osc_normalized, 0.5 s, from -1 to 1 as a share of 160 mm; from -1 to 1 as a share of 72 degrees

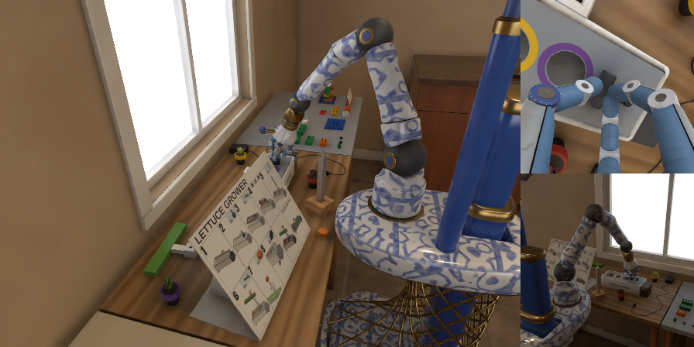R 490 -212 103, 37 -5 -93, -4 -100 4, 5, tips 0 -14 146, 5 7 143, -5 7 143. Base. Camera 173 949 757, 27 -81 -52, -96 -29 -4

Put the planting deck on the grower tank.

[-0.002, -0.002, -0.036, -0.004, 0.000, 0.013, 0.45, 0.000, 0.000, 0.000, 0.000, 0.000, 0.000, 0.000, 0.000, 0.000, 0.000, 0.000, 0.000]
